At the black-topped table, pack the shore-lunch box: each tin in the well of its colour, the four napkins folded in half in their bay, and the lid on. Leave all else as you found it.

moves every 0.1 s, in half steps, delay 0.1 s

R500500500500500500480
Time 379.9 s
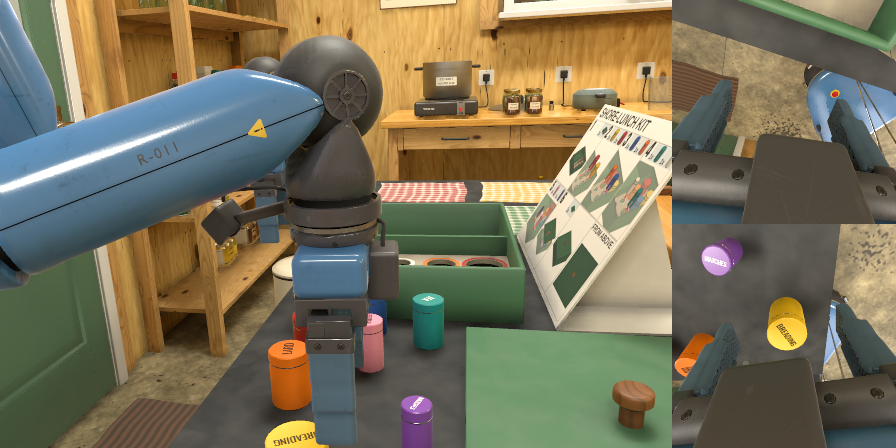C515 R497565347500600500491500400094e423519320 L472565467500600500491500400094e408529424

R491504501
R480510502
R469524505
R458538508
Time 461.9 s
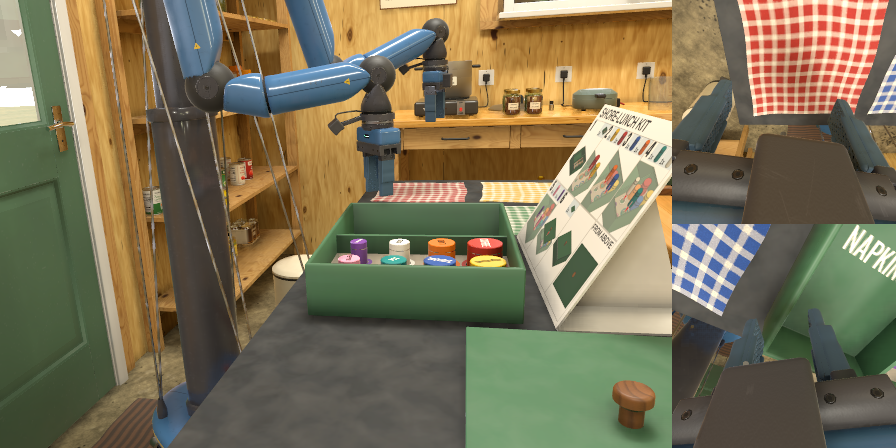C515 R518566533500600500545500411045e438508528 L567542654500600500460500408094e493506633

R505500506500492500500 L491510476500516500460
R506502508500490500500 L485516462500524500460
R509502511500486500500 L481520452500532500500
R510502514500484500500 L480522450500536500500
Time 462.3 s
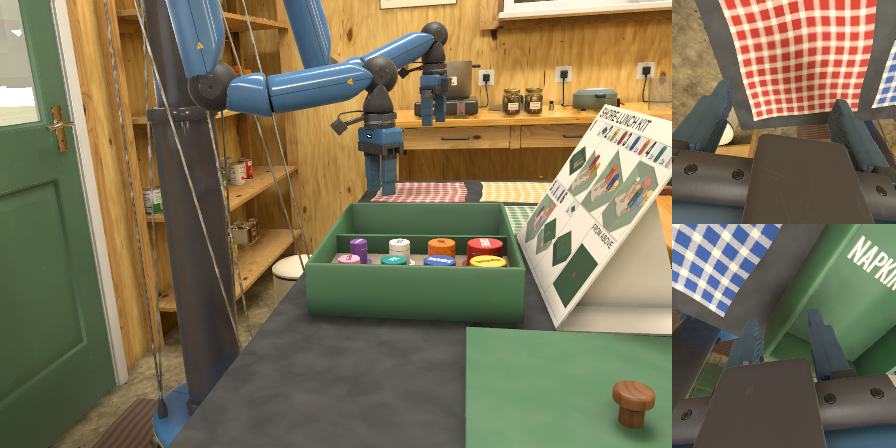C515 R519566535500600500550500414045e439508528 L565545648500600500448500415086e490507631

R510502514500484500500 L482524450500534500467
R510502514500484500500 L482524450498534499500
R510502514500484500500 L482524450498534499500
R508502513500484500500 L482522450500534500500
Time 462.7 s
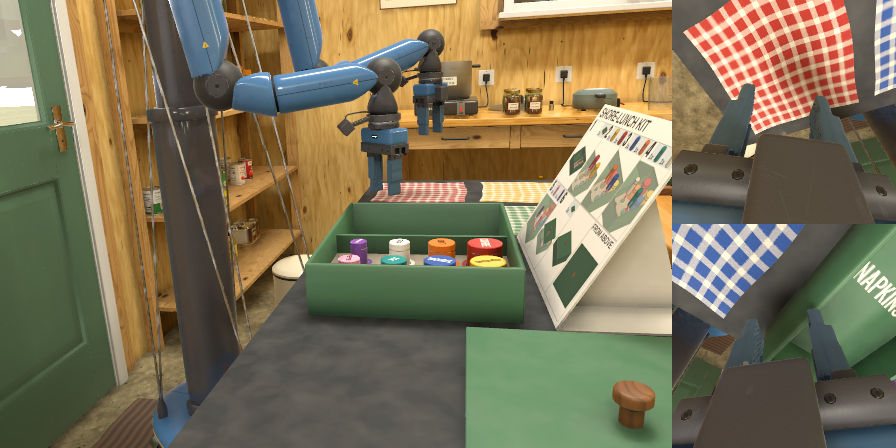C515 R522567538500600500561500421045e442508529 L561550637500600500427500432054e484508628

R508502513500484500500 L483522448500536500500
R510502514500484500500 L481524448500536500500
R510502514500486500500 L480524450500534500500
R510502514500486500500 L480524450497534501500
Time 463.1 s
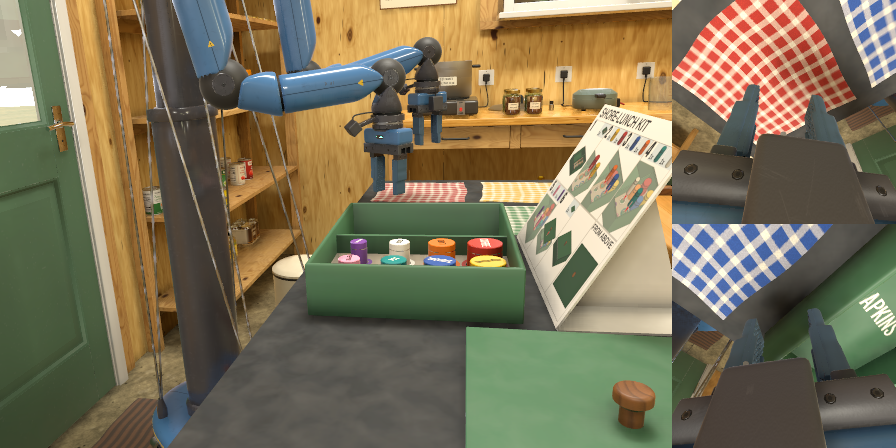C515 R524567541500600500570500429045e444508530 L557555626500600501411501455046e478509627

R510504514500484500500 L482522450497534501500
R510502514501484498500 L482522450500534500500
R508502513503484499500 L480522450500534500500
R508502513502484501500 L480522450498536499500
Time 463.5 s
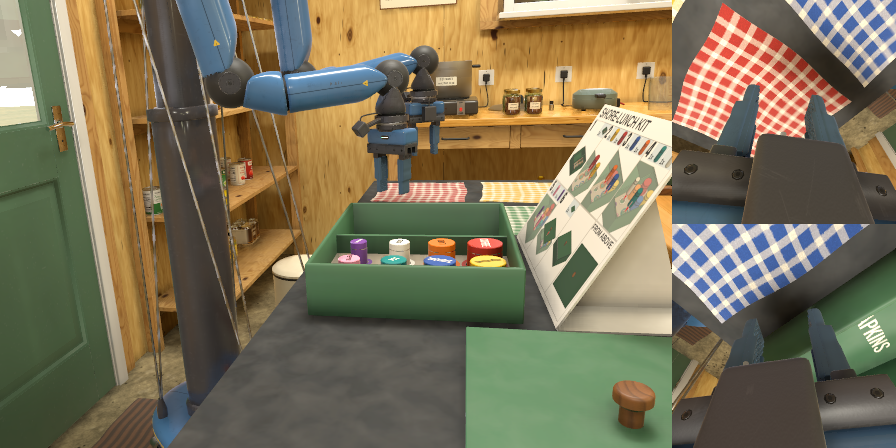C515 R526568543500600500577500436045e447507531 L553560616500600500403500476046e474509626

R508502513500484500500 L482524450498536499500
R510502514500484500500 L482524450500534500500
R510504514500484500500 L481522452500534500500
R512504516500480500500 L487518462498534499500
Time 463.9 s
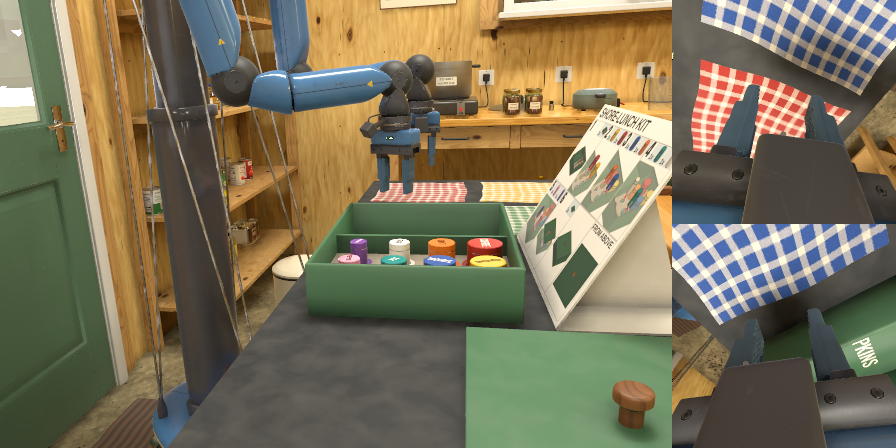C515 R528569547500600500585500448045e449506531 L548566603500600500400500507046e472509627

R514504517500474500500 L491514474498532499500
R514508517500470500500 L492514479500522500500
R511514518500470500500 L491520481500512500500
R513528519500480500500 L493532481
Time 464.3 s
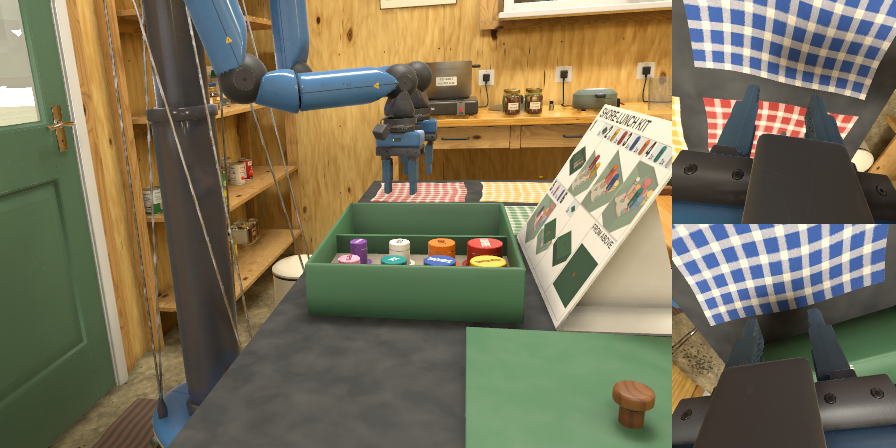C515 R531571550500600500594500466045e453505533 L546570597500600500404500527046e472509627

R514544517 L493548483
R508564509 L495566488
R503574503501500498500 L499576496
R498562499 L500562500
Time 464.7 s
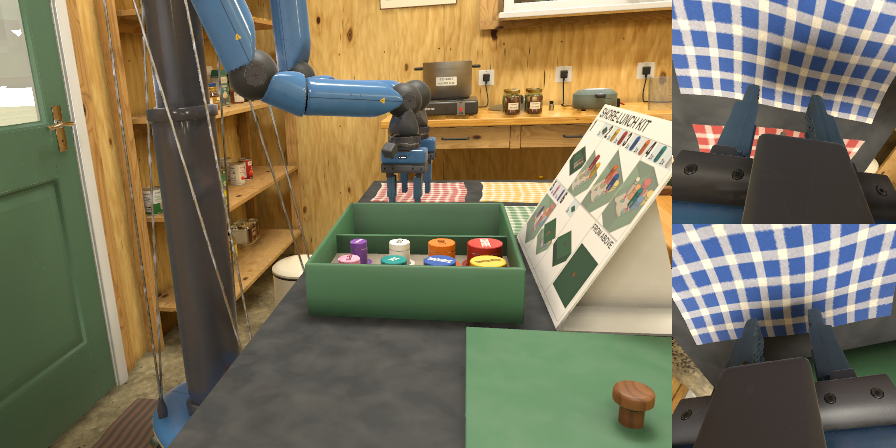C515 R533582553499600500596501472045e458504535 L545582594500600500404500528046e473509626

R500540500 L500540500
R498522499 L500522500
R498512499 L500510500
R500506500 L498506499
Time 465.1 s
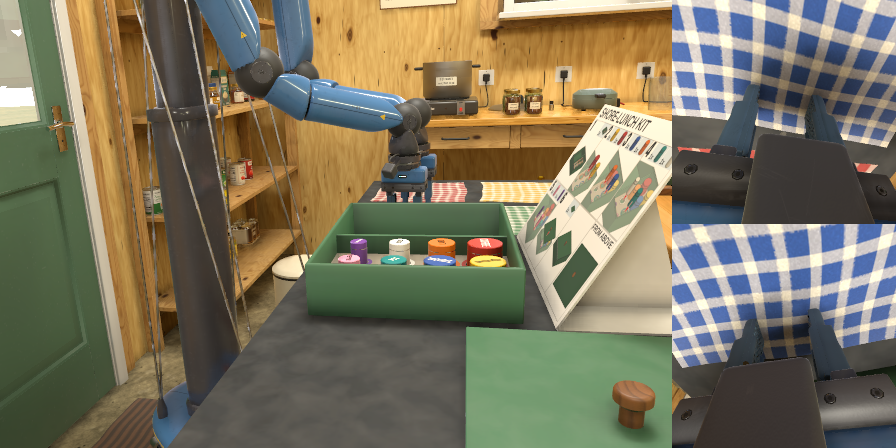C515 R533591553500600500596500472045e460503535 L545591594500600500404500527046e475509625

R500502500
R500502500 L500502500
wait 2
R500502500500500500497 L500502500499500502497
hold
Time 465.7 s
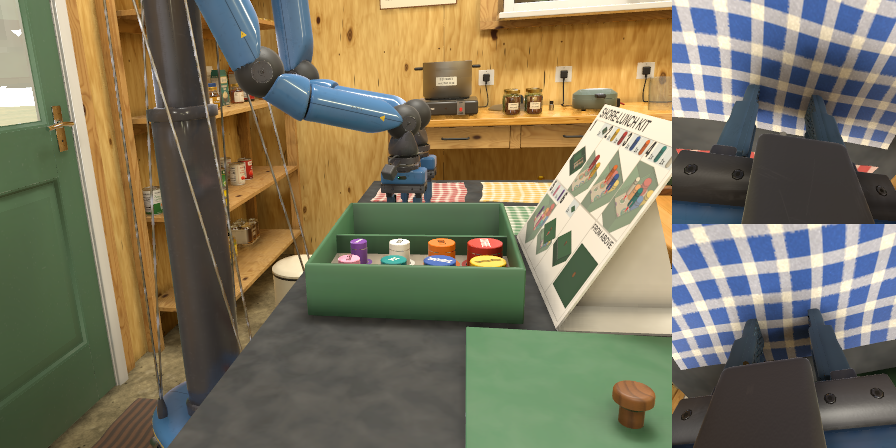C515 R533591553500600500596500472045e461503535 L545591594500600500404500527046e475509625

L500502500500500500500
hold
L499502502500500500497
R500502500500500500497
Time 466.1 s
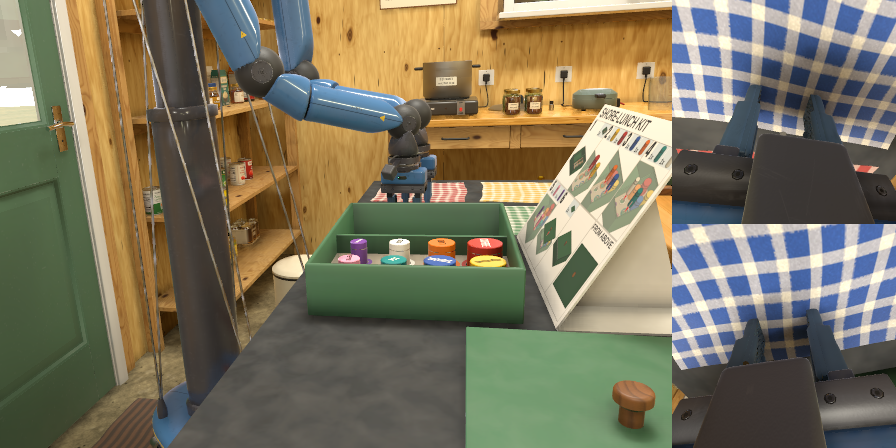C515 R533591553500600500596500472043e461503535 L545591594500600500404500527040e475509625

L500502500500500500497
R500502500500500500497
L500502500500500500497
R500502500500500500497
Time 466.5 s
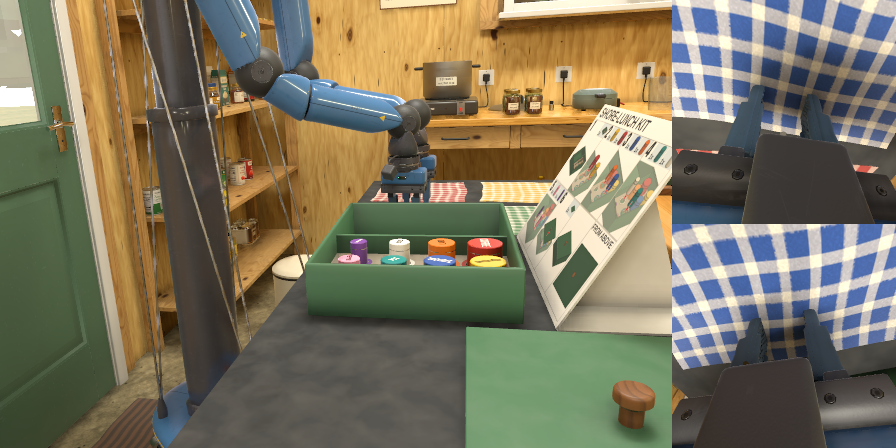C515 R533591553500600500596500472038e461503535 L545591594500600500404500527035e475509625

L500502500500500500497
R500502500500500500497
L500502500500500500497
R500502500500500500497
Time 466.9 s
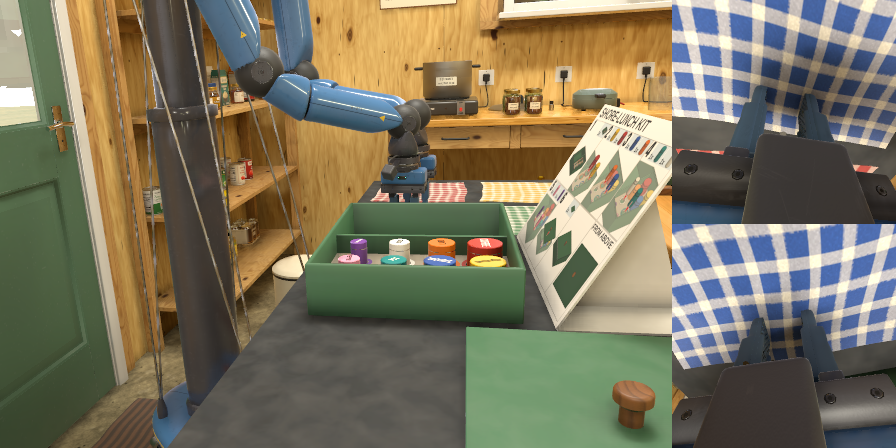C515 R533591553500600500596500472033e461503535 L545591594500600500404500527030e475509625

L500502500499500502497
R500502500500500500497
L500502500500500500497
R500502500500500500497
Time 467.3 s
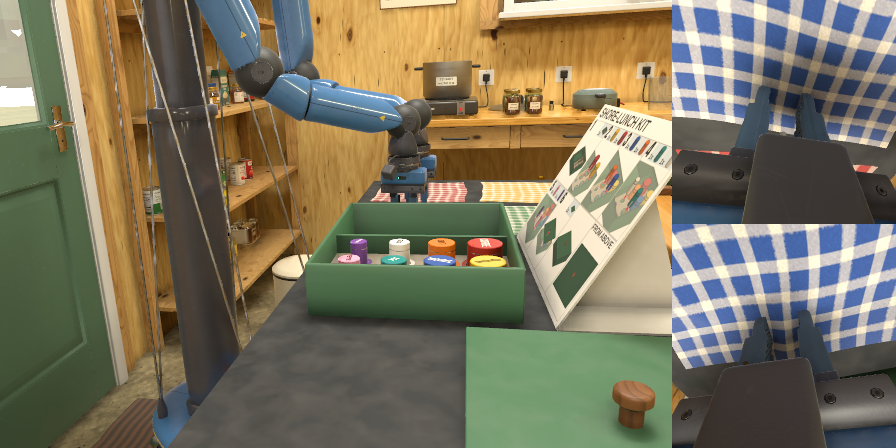C515 R533591553500600500596500472028e461503536 L545591594500600500404500527025e475509625

L499502502500500500497
R500502500500500500497
L500502500500500500497
R500502500500500500497
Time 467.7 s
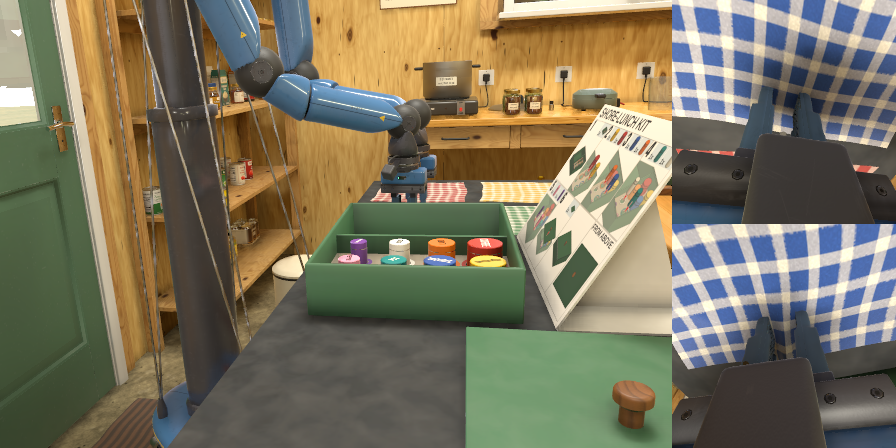C515 R533591553500600500596500472023e461503536 L545591594500600500404500527019e475509625

L500502500500500500497
R500502500500500500497
L500502500500500500497
R500502500500500500497
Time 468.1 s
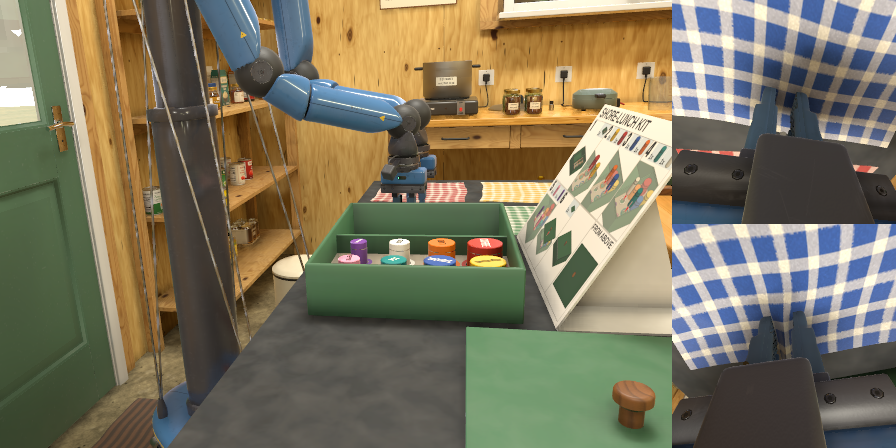C515 R533591553500600500596500472018e461503536 L545591594500600500404500527014e475509625

L500502500499500502497
R501502498500500500497
L500502500500500500497
R501502498500500500497
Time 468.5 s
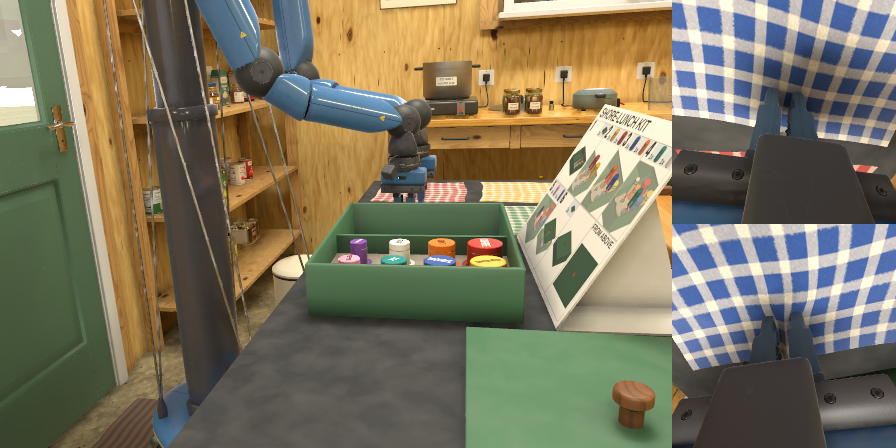C515 R533591553500600500596500472014e461503536 L545591594500600500404500527008e475509625

L500502500500500500497
R500502500500500500497
hold
R501502498499500502497
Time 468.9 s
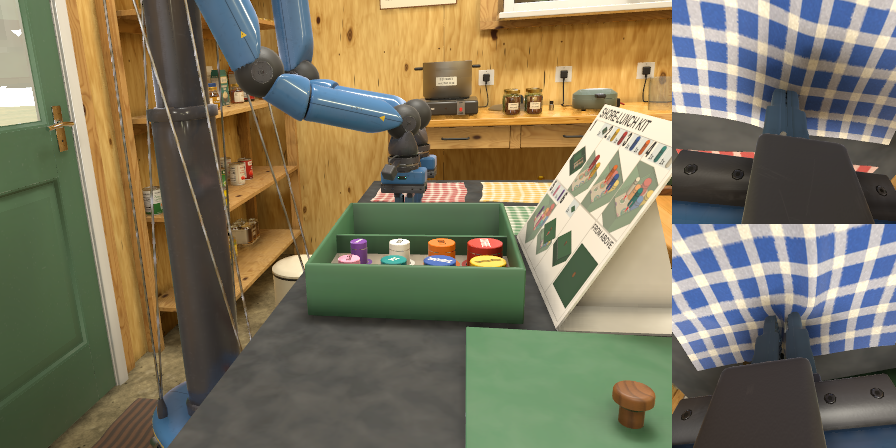C515 R533591553500600500596500472010e461503535 L545591594500600500404500527000e475509625

hold
hold
hold
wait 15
L499490502500500500540
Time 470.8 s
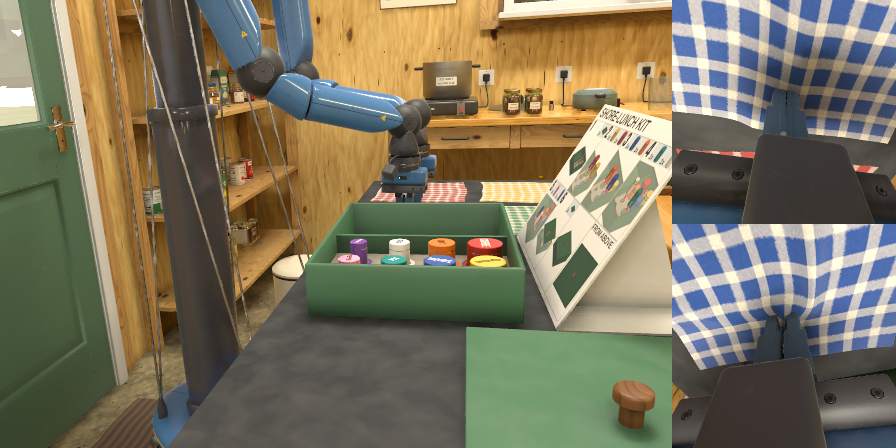C515 R533591553500600500596500473007e461503536 L545591594500600500404500527000e475509625

L499480502500500500540
L500482500500500500540
L501492498500500500540
L501496498500500500540
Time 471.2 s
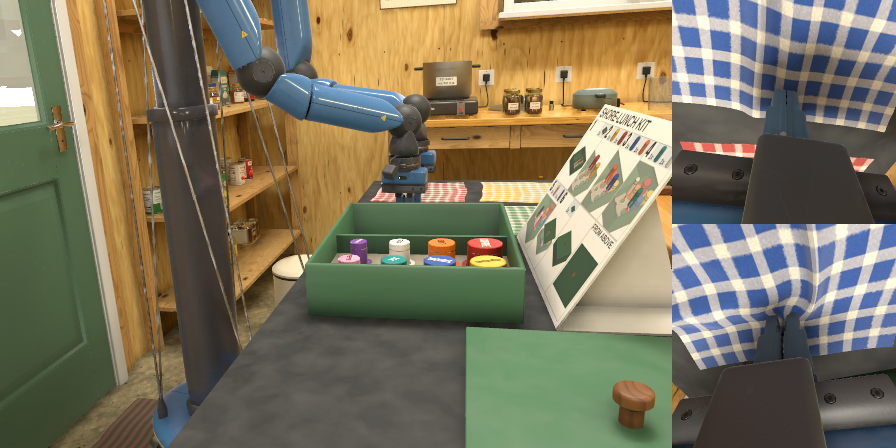C515 R533591553500600500596500472007e461503536 L545588594500600500404500527006e474509626

L502498501500500500533
L500500500
hold
hold
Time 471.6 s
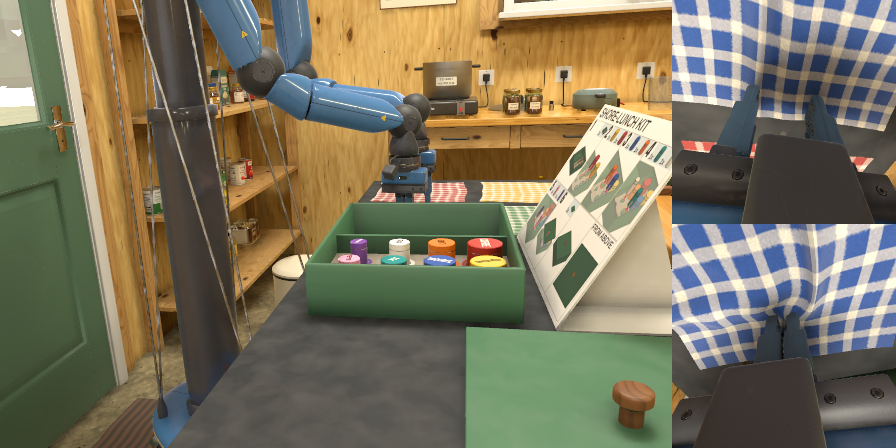C515 R533591553500600500596500472007e461503536 L545588594500600500404500527046e474509626

hold
hold
hold
L501500498
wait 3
L500508500
L500516500
L503516499
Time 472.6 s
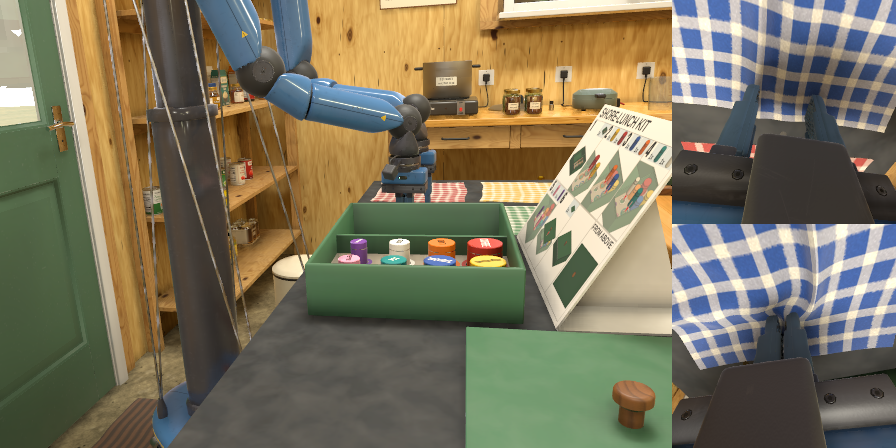C515 R533591553500600500596500472007e461503536 L545589594500600500404500527046e474509626

L503512499
L500508500
L500506500
hold
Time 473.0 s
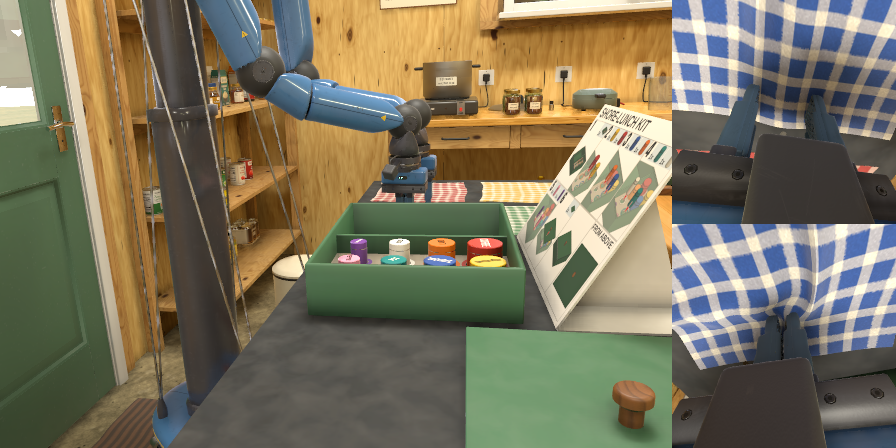C515 R533591553500600500596500472007e461503536 L545591594500600500404500527046e475509625

hold
hold
L500506500500500500497
hold
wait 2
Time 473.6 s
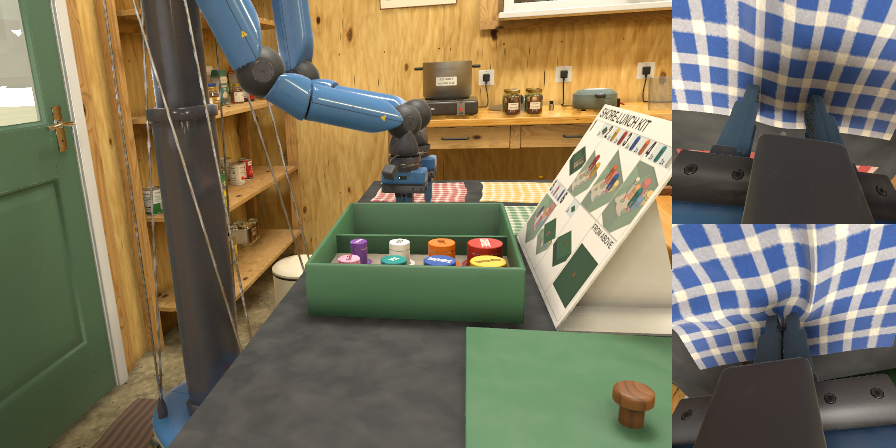C515 R533591553500600500596500472007e461503536 L545591594500600500404500527046e475509625

hold
L500506500499500502497
hold
L497506501500500500497
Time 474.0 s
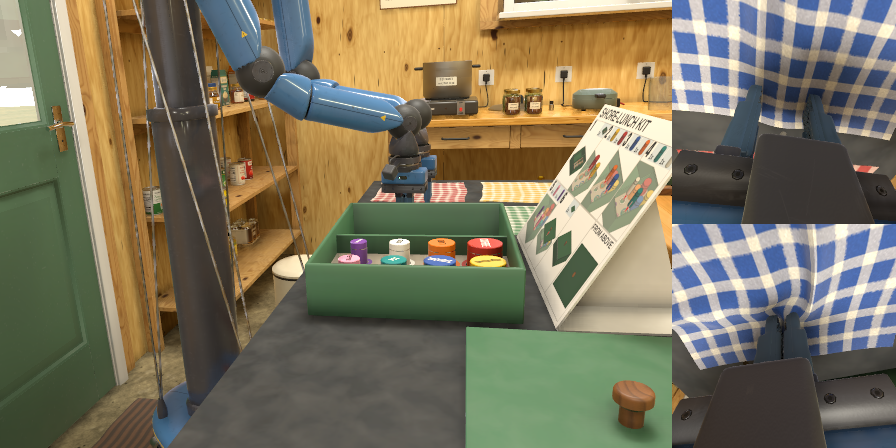C515 R533591553500600500596500472007e461503536 L545591594500600500404500527041e476509625

hold
L497506501499500502497
hold
L498506499500500500497
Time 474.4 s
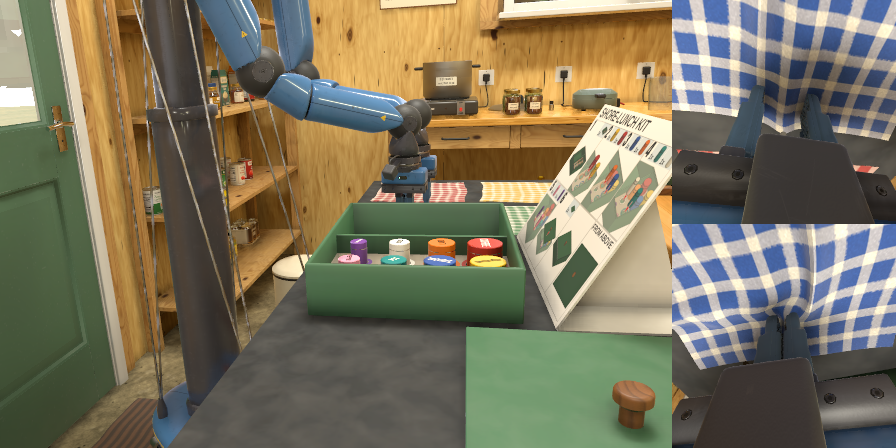C515 R533591553500600500596500472007e461503536 L545591594500600500404500527037e476509625

hold
L497506501499500502497
hold
L497506501500500500497
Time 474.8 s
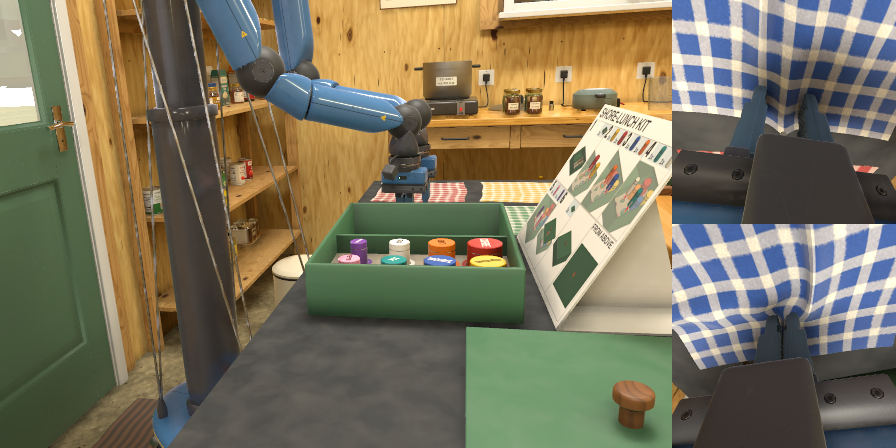C515 R533591553500600500596500472006e461503536 L545591594500600500404500527032e476509625

hold
L497506501499500502497
hold
L500506500500500500497
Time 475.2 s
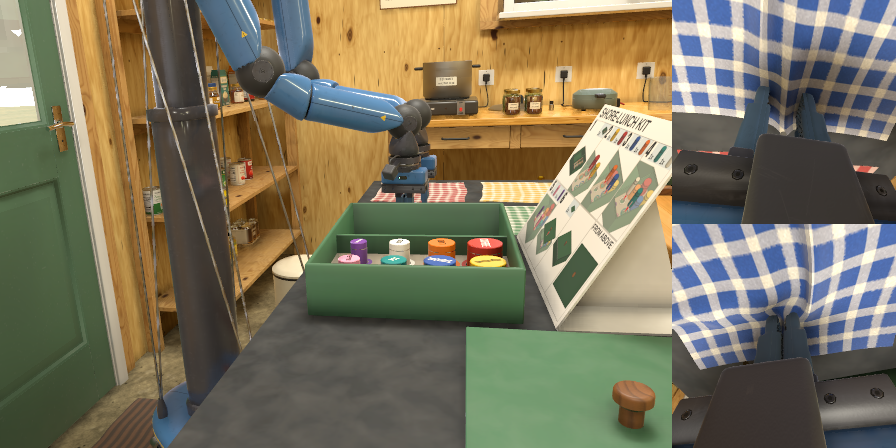C515 R533591553500600500596500472006e461503536 L545591594500600500404500528028e475509625

hold
L497506501500500500497
hold
L500506500499500502497
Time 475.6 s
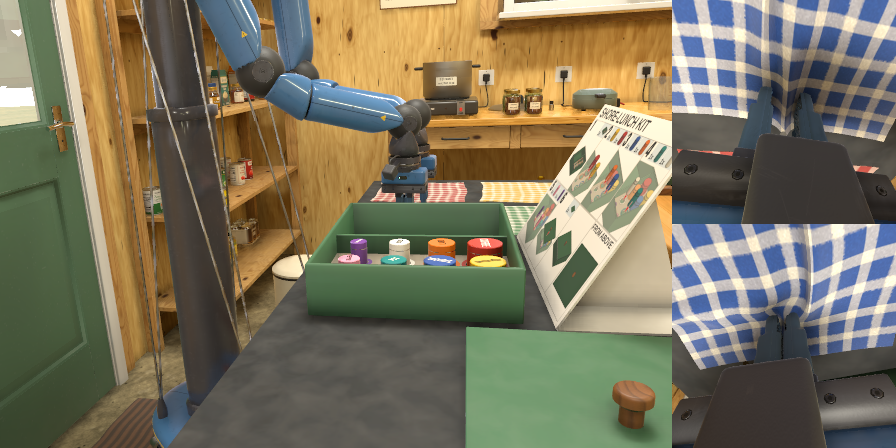C515 R533591553500600500596500472006e461503536 L545591594500600500404500528024e475509625

hold
L497506501500500500497
L497506501
L497506501499500502497
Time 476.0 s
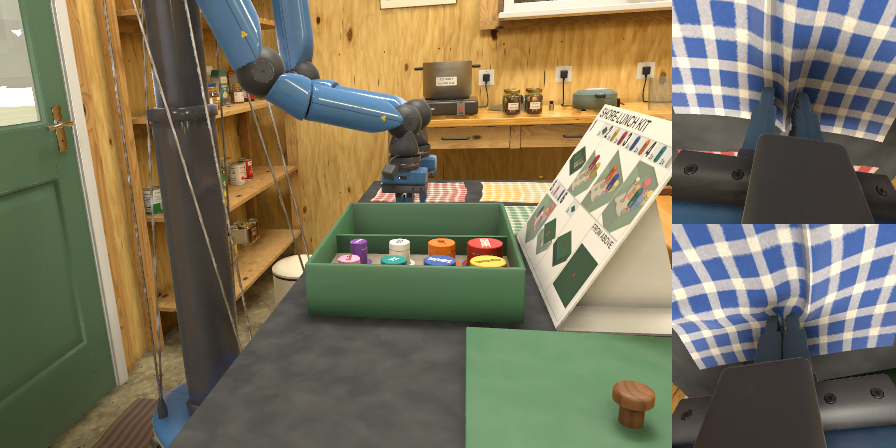C515 R533591553500600500596500472006e461503536 L545591594500600500404500528019e475509625

hold
L497506501500500500497
hold
L497506501499500502497
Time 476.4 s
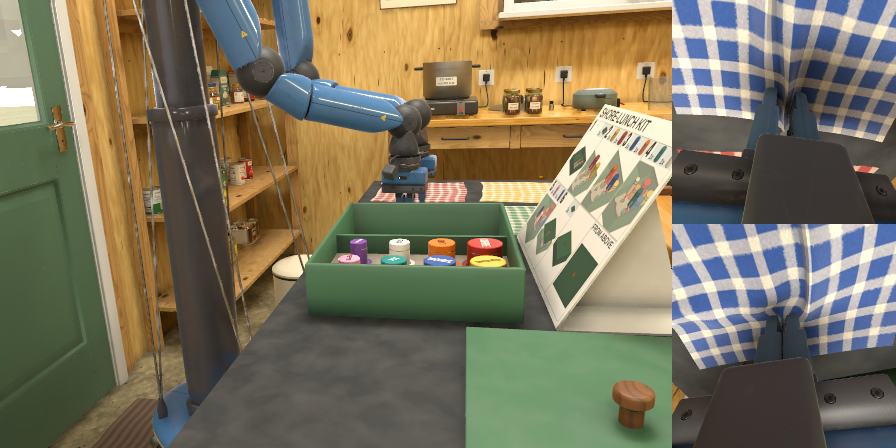C515 R533591553500600500596500472006e461503536 L545591594501600500404501528014e475509625

hold
L499506502500500500497
hold
L497506501500500500497
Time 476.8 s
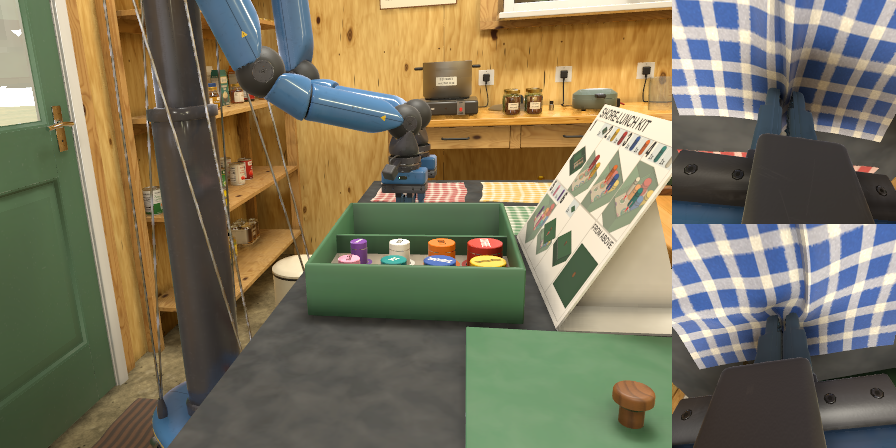C515 R533591553500600500596500472006e461503536 L545591594500600500404500528010e475509625

hold
L500506500499500502497
R499502502500500500500
hold
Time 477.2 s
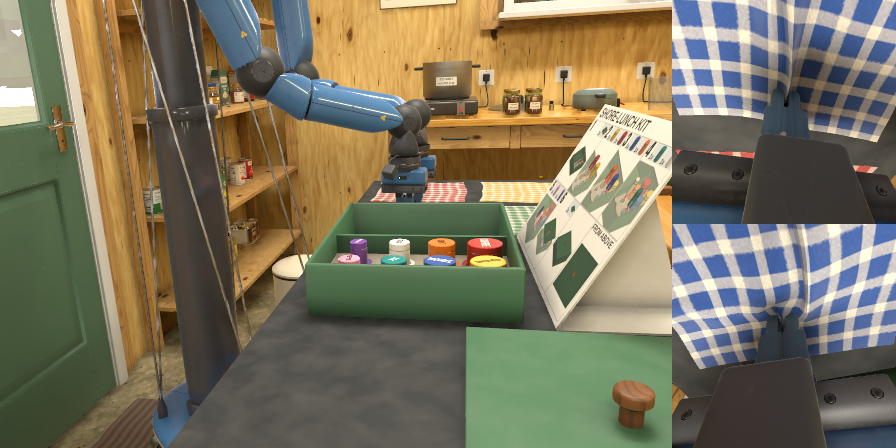C515 R533591553500600500596500472005e461503536 L545591594500600500404500527002e475509625

R500502500
hold
L500506500500500500507
hold
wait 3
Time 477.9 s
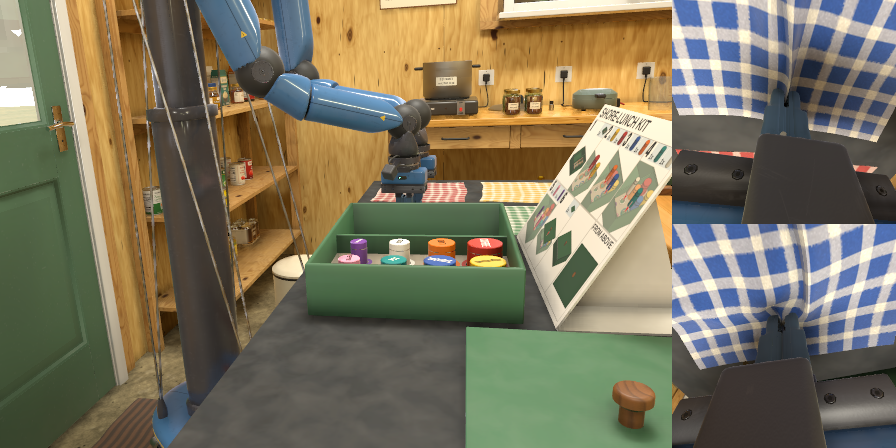C515 R533591553500600500596500472005e461503536 L545591594500600500404500527002e475509625

hold
hold
R500492500500500500497 L500496500500502500504
R500482500 L500484500
R502464501 L502464501
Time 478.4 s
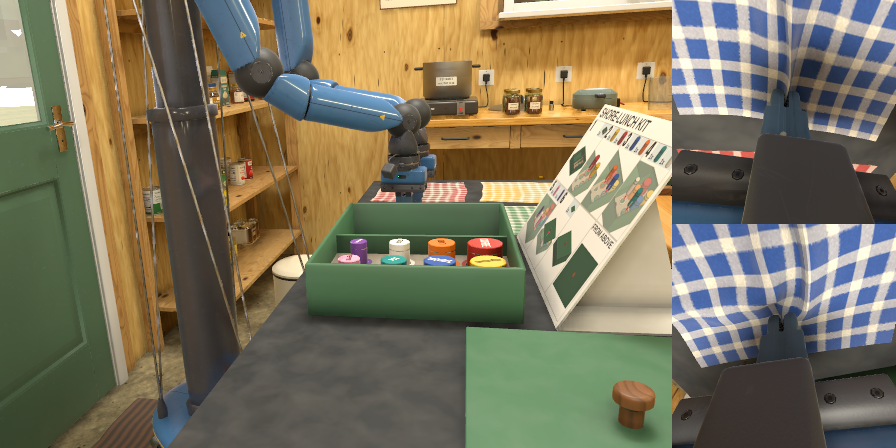C515 R533590553500600500596500472003e461503535 L545591594500600500404500528002e475509625

R500448500 L500448500
R497442501 L498440499
R497440501500500500504 L498438499
R500438500 L499438502
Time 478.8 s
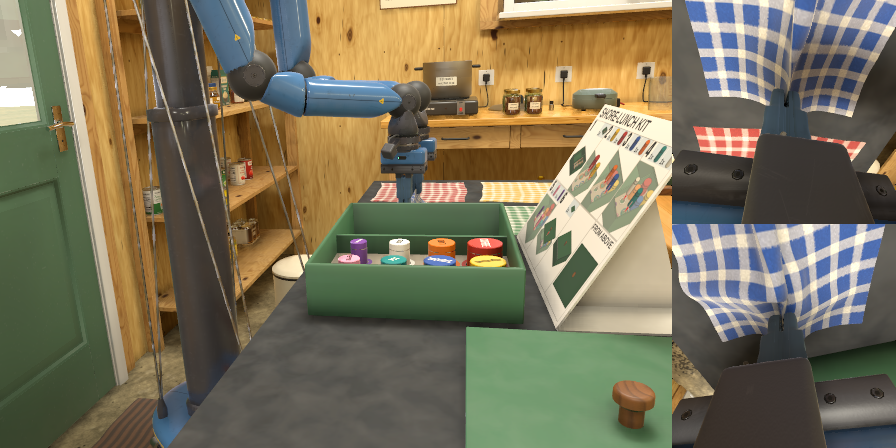C515 R533578553500600500596500472002e457504535 L545579594500600500404500528002e473509626

R502438501 L500440500
R502440501 L502440501
R500442500 L502440501
R500446500 L500444500
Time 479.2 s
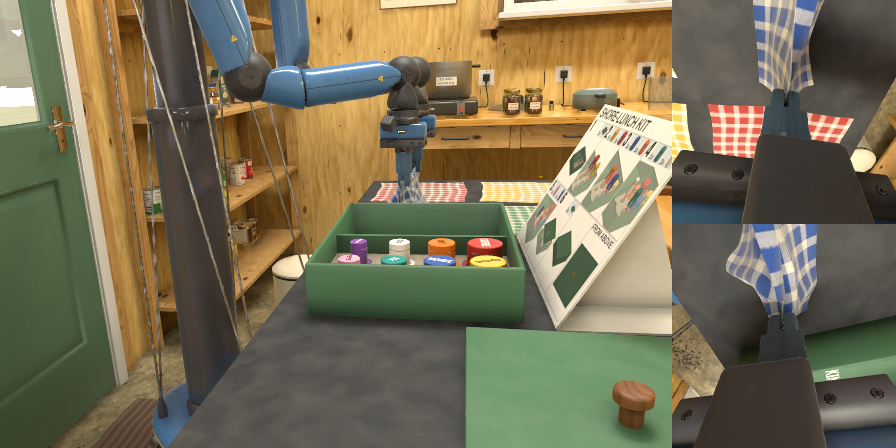C515 R533565553500600500596500472002e455505534 L545565594500600500404500528002e472509627

R500452500 L498452499
R500466500 L500468500
R500480500 L500482500
L500492500
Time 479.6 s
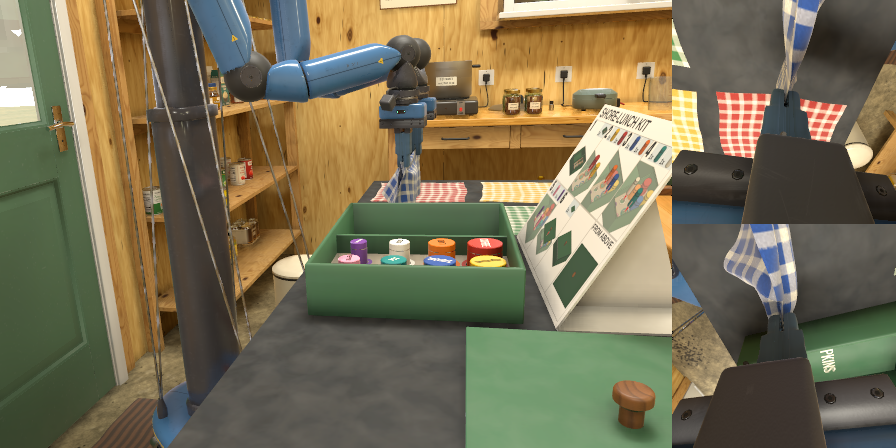C515 R533556553500600500596500472002e456505534 L545556594500600500404500528002e473509626

hold
R500500500
hold
hold
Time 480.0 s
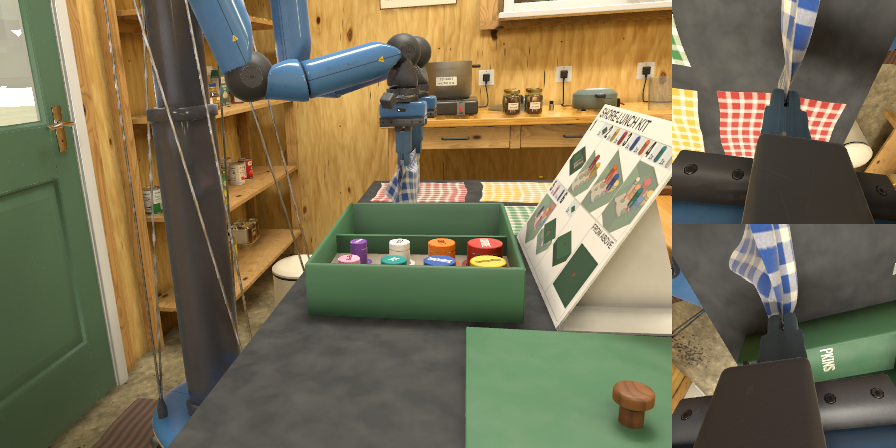C515 R533555553500600500596500472002e456505534 L545555594500600500404500528002e473509626

hold
hold
hold
hold
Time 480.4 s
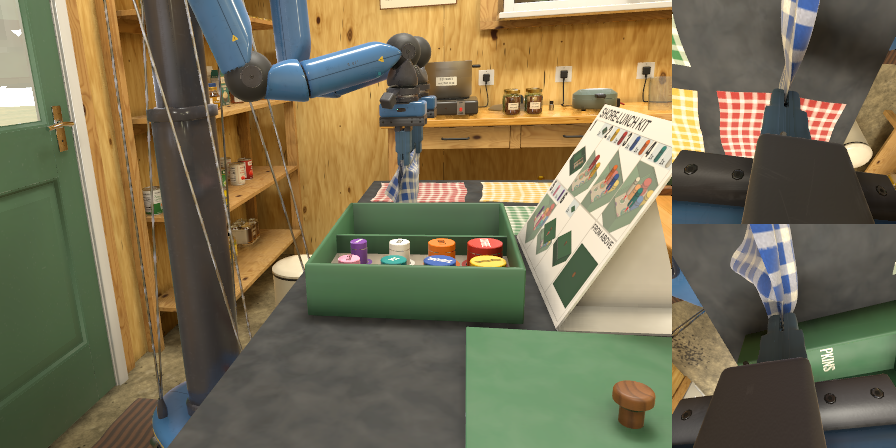C515 R533555553500600500596500472002e456505534 L545555594500600500404500528002e473509626

hold
hold
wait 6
R497498501500504500500 L504498499500502500500
R495496503500510500500 L509496499500508500500
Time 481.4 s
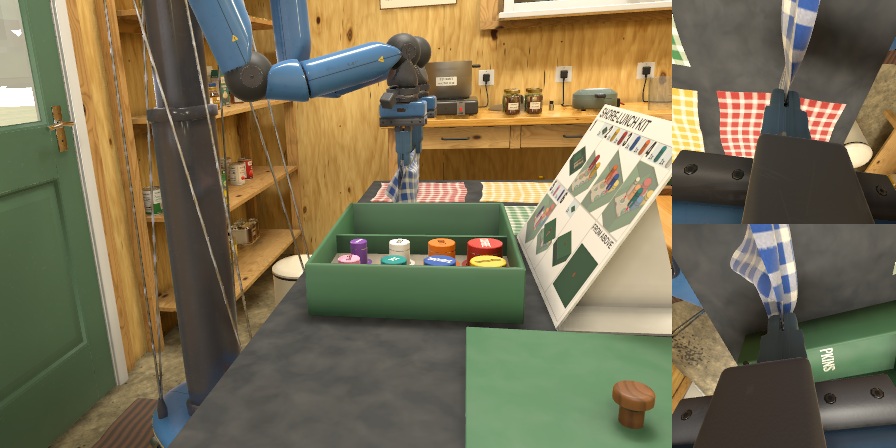C515 R533555553500600500596500472002e456505534 L545555594500600500404500528002e473509626

R492494504500516500500 L515492498500516500500
R490492505500522500500 L522490496500522500500
R487490508500526500500 L525490495500526500500
R486488510500526500500 L525490495500528500500
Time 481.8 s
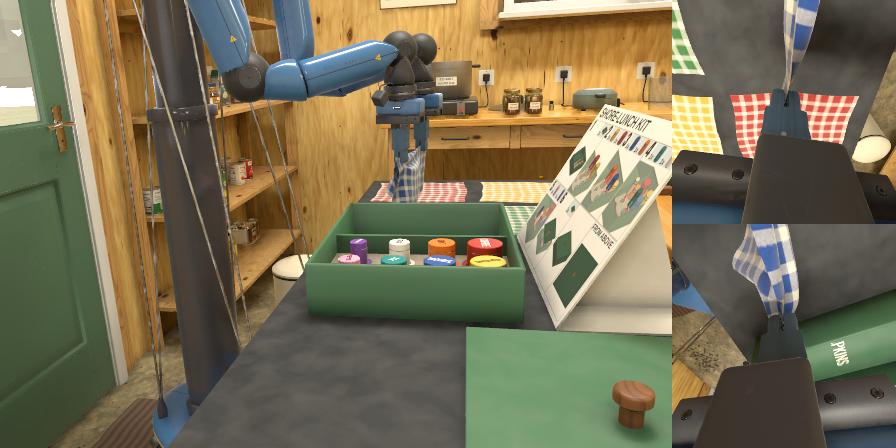C515 R531554554500600500591500459002e455505534 L549554593500600500409500541002e476509625

R486490510499526502500 L523488493500528500500
R488490511500528500500 L523488493500526500500
R489490513500528500500 L524490491500526500500
R489488513500528500500 L524490489500528500500
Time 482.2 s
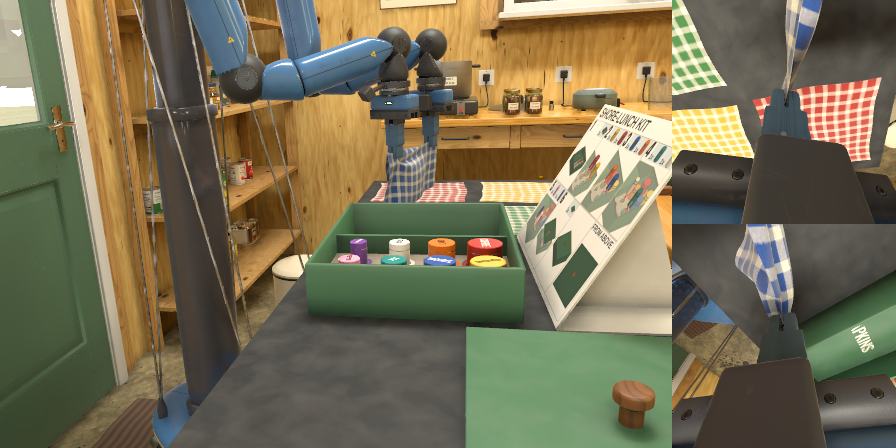C515 R528551557500600500580500441002e453505535 L554551592500600500419500559002e482508623

R489488513500526500500 L523488488500528500500
R489490515500526500500 L521488488498526499500
R491490516499528502500 L521490488498526499500
R491490516499528502500 L521490488501528498500
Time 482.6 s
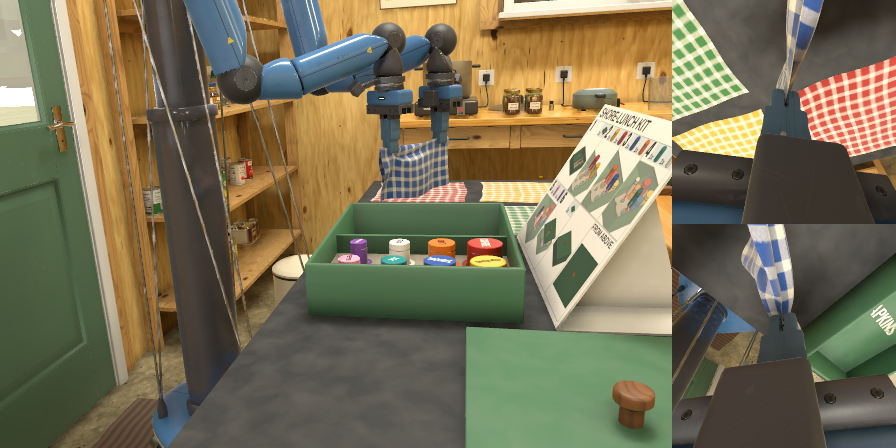C515 R526549560500600500566500425002e452506535 L559549589500600499434500575002e487507620

R493490517500526500500 L519488487501528498500
R492490518500526500500 L519488485500526500500
R494488519500528500500 L519488485500526500500
R494488519500526500500 L517488485500526500500
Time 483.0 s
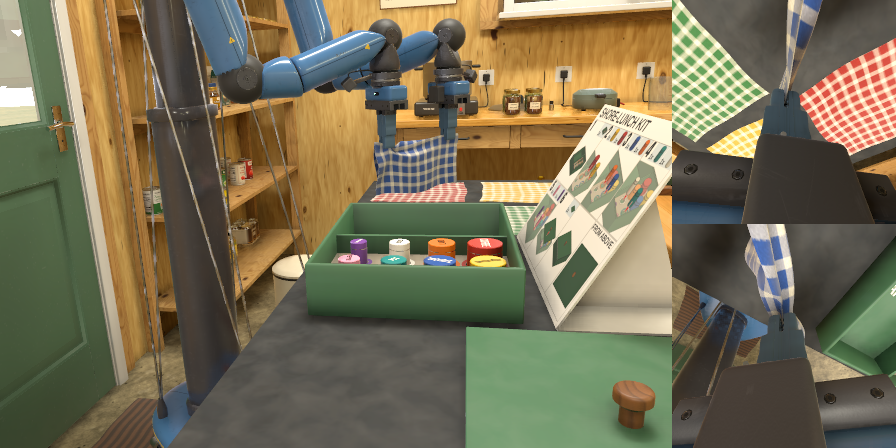C515 R525547564500600500549500413002e452506536 L564547586500600500451500587002e492506618

R495492517502524501500 L515490486500524500500
R497494516501520503500 L512492487501522498500
R496494511499514502500 L509494490501516498500
R498496506500508500500 L506496495500508500500
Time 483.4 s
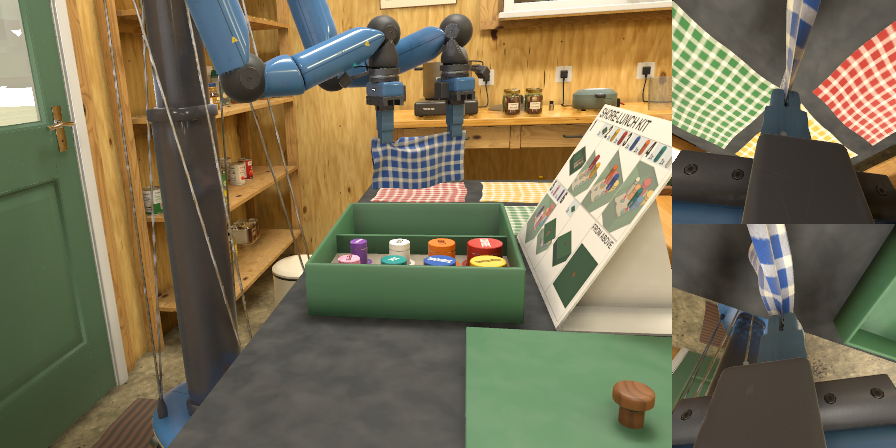C515 R524545568500600500533500406002e453505538 L566545583500600500467500594002e496505616

R497498501500504500500
hold
hold
hold
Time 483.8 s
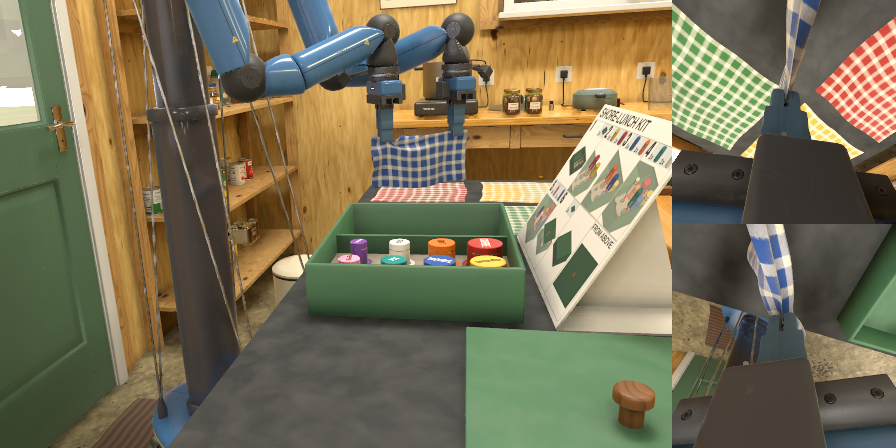C515 R524544569501600500530500405002e453505538 L567545582499600500469500595002e497504615

hold
R498502499 B500499499
B501500491
B504502478
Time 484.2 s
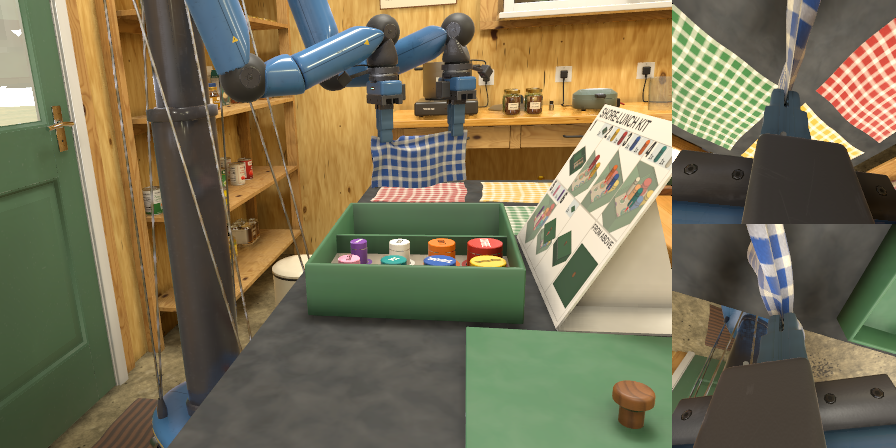C515 R524544568500600500530500405002e453505538 L567545582499600500470500595002e497504615

L503498499501500498500 B507504463
B509505451
B510505441
L503502499 B511506434
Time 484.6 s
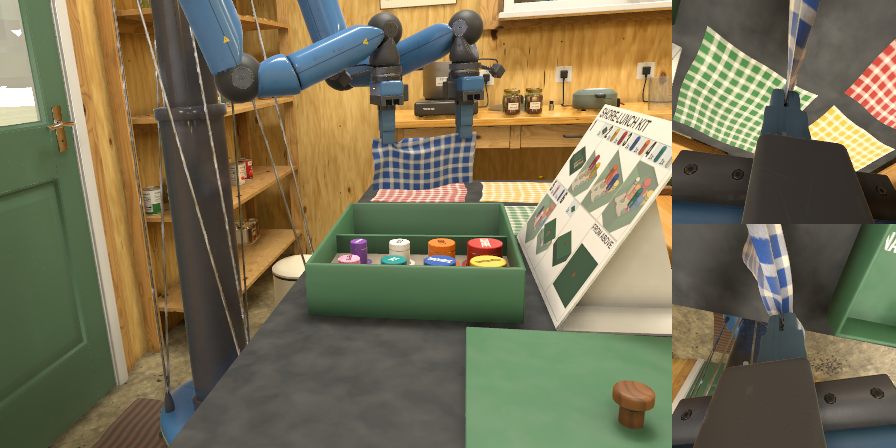C515 R525544557501600500518500402002e451505536 L569544565500600500482500598002e502505608

B512506430
B512506429
B511506432
B510505438
